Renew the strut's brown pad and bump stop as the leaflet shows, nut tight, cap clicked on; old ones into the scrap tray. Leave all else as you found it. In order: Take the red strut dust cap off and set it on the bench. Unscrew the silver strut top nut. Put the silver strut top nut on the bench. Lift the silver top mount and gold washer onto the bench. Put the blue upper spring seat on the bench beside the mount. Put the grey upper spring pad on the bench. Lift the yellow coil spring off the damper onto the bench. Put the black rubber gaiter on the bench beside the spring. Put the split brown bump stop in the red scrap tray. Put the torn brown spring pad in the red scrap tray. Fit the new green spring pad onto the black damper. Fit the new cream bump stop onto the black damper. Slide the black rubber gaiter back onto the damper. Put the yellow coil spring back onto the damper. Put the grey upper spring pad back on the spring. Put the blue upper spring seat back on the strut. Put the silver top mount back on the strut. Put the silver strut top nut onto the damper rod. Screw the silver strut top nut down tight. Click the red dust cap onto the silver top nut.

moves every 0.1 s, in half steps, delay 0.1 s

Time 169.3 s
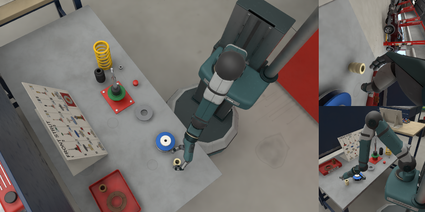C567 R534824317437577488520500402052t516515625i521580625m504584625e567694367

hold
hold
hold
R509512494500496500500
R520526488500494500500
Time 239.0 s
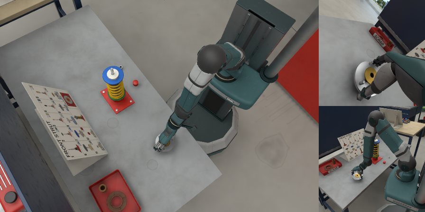C567 R523835340500600500429500429091t515493624i522600625m504600625e553696375

R500454502500500500500
R498444502
R496422509500502500500
R491406516500504500500
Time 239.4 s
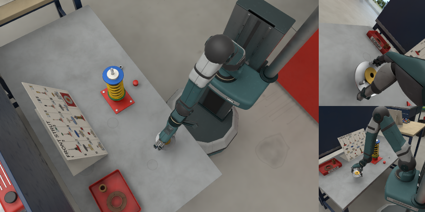C567 R523826340500600500429500429091t515493624i522600625m504600625e559689382

R486398531500508500500
R478398545500514500500
R469408561500518500500
R463418572500522500500
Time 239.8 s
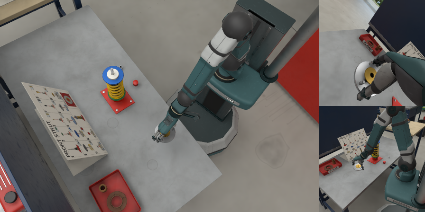C567 R521806346500600500425499434091t515493624i522600625m504600625e573678398

R456426580502526500500
R449430583502528500500
R442432582502528500500
R438432581502528500500
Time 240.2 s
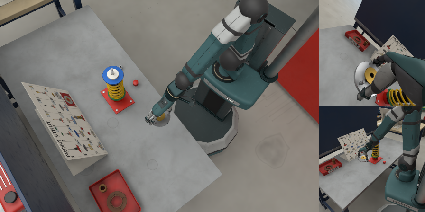C567 R513791360500600499415500447091t515493624i522600625m504600625e586674411

R432434580502526500500
R429434577502526502500
R424436573500524502500
R422436570500524502500
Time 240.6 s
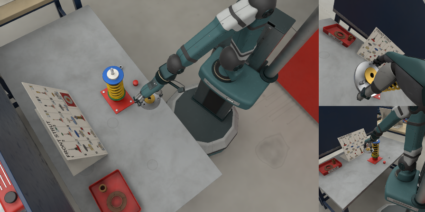C567 R500777375501600500407500464091t515493624i522600625m504600625e592673416

R419436568502522500500
R417438567502520500500
R414440563502518502500
R414440559500516502500
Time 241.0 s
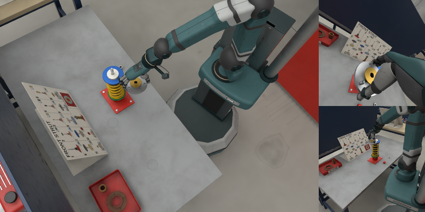C567 R485765388501600500402501479091t515493624i522600625m504600625e589673415

R417444555500514502500
R424452551500512502500
R435472543500510502500
R450494534500508500500
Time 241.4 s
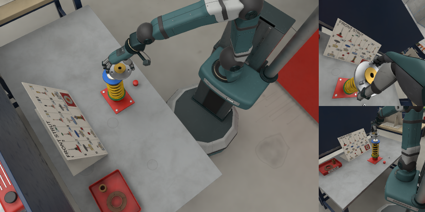C567 R468754398500600500401500489091t515493624i522600625m504600625e580674415

R466518523
R477534517500502502500
R487536509500502502500
R497528505
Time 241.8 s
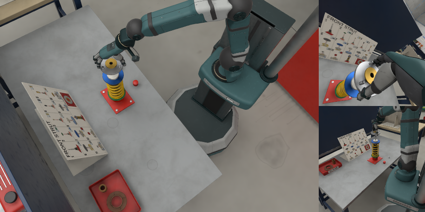C567 R460756403500600500400500493091t515493624i522600625m504600625e572676415

R500512502
hold
R500498500
hold
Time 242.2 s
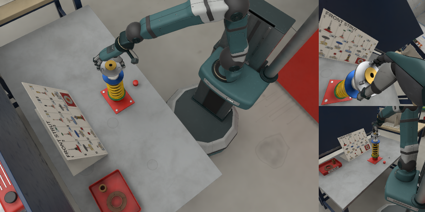C567 R459761404500600500400500494091t515493624i522600625m504600625e571677415

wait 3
R502506502
R504514501
R502522500
R502526500
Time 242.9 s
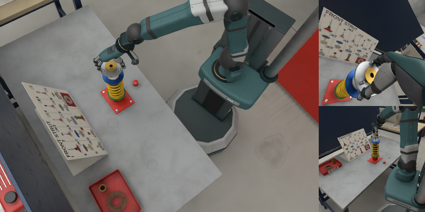C567 R460763404500600500400500494091t515493624i522600625m504600625e570677415

R500528500
R500526500
R500526500t501526502m501491501
R502526500
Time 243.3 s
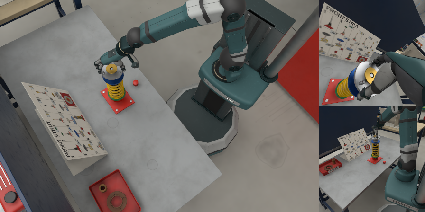C567 R460769404500600500400500494091t515493624i522600625m504600625e568677415

R502524500
R500518500
R500510500
hold
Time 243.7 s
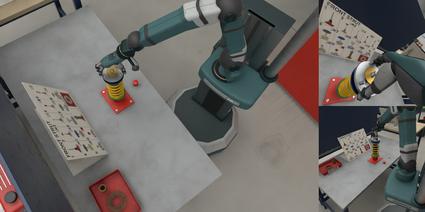C567 R460774404500600500400500494091t515493624i522600625m504600626e566678414

hold
R500502502t500513502i499491501m501496500
Rt500499500i500499500m500499500
Rt500498500i500502500m500502500
Rt500497499i500504500m500504500
Rt500496499i500505499m500505500
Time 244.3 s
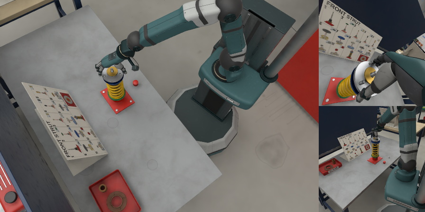C567 R460774404500600500400500494096t515490624i522601625m504601626e565678414

Ri499504499m500504500
Rt500498500i499501500
hold
hold
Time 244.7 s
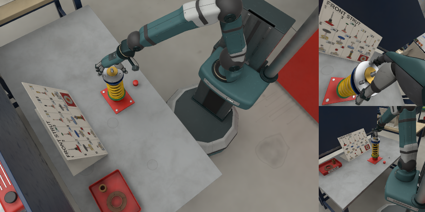C567 R460774404500600500400500494096t515487623i521606624m504606626e565678414

hold
R500494500t500501500
R502484500
R502466500
R500446500
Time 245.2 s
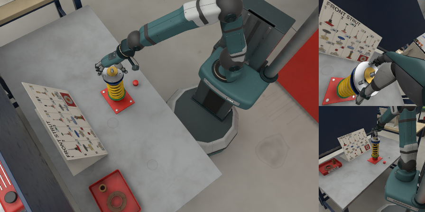C567 R460773404500600500400500494096t515487623i521606624m504606626e566678415

R500442500
R500454500
R500474498
R498488498
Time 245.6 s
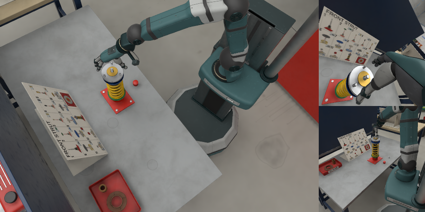C567 R460762404500600500400500494096t515488623i521606624m504606626e571677415

R500498500
hold
hold
Rm500499500
Ri498500500m500483499
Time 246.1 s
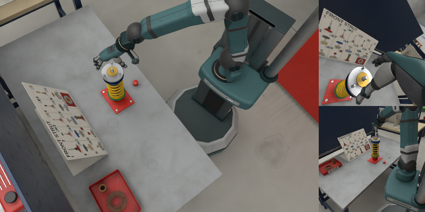C567 R460761404500600500400500494096t515488623i521606624m504606626e571676415

Ri496500500m500455486
Ri495500500m501443461
Rm502459453
Rm502482464
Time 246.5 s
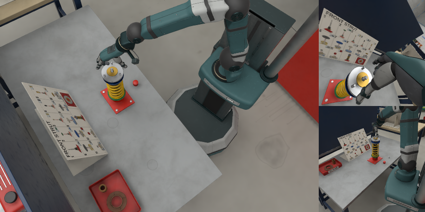C567 R460761404500600500400500494076t515488623i517605624m505552600e571676415

hold
Rm500499495
Rm500500498
hold
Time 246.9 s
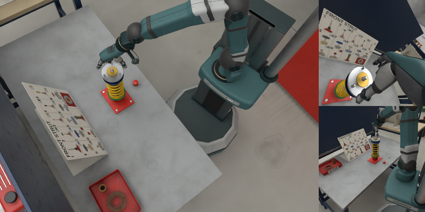C567 R460761404500600500400500494070t515488623i516604624m506544575e571676415

hold
hold
hold
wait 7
R500484502
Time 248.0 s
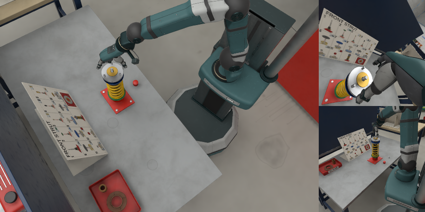C567 R460761404500600500400500494071t515488623i516604624m506544574e571676415

R503468506t500511502i499493501
R512466518502502500500t500517500i499487501
R521476533502504500500t500517497i499488501
R533506555502508502500t500512491i500493498
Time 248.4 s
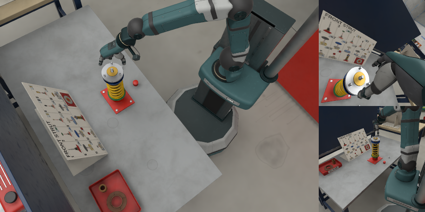C567 R462756406500600501400500495053t515501624i515593627m506544574e574676415

R544532571504510501500t501512484i500493490
R550550582504512499500t501510486i501490484
R553556586504514499500t501512491i501490484
R551558588504514499500t500509496i501490490
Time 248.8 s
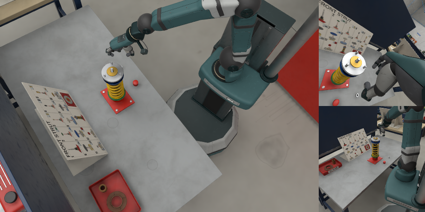C567 R470762420500600503400500502031t516516608i516581614m506544574e580674417

R554558589506516499500t500505499i501491497
R554556589506516499500t500503499i500496499
R554556589506516499500t500500499i500498499
R554558591506518499500t501507498i501492497m500500497
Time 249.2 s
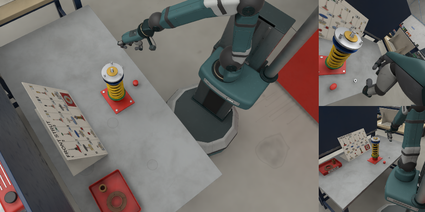C567 R481774437500600506401499513020t516523606i517572608m506544574e583674418

R552558592506518499500t500498500i500498499m500499500
R554558591506518499500t500505499i501492498m500500498
R554556591506520499500t500497502i499503502m500500502
R554558591506520499500t500499501
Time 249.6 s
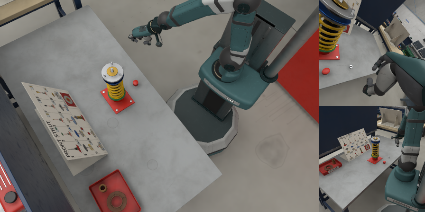C567 R492786455502600509403499526014t516526605i518566606m506543573e581674421

R555558593506520499500
R555558593506520497500
R556558591506520497500
R556558591506520497500
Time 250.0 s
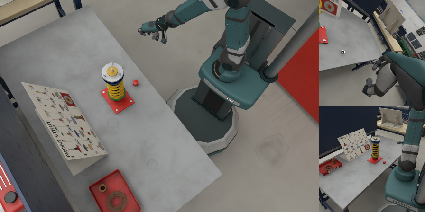C567 R503798472505599512408500540018t516524606i517570608m506544575e576676428

R556558593506520497500
R556558593506520497500
R556558593506520497500
R556556591506520497500
